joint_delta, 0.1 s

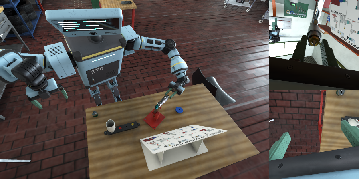R joints 11 119 31 121 -53 94 -138, 324 -349 355, 0 0 -100, 0 100 0, 110. L joints 94 67 -107 79 15 67 58, 509 320 160, 26 -97 1, 97 26 -1, 30. Torso joints 474. Base. Camera 833 -204 907, -52 35 -78, 52 85 3

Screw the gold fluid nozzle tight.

R501500501500501501500500 L528499462503517500778500 B500500500
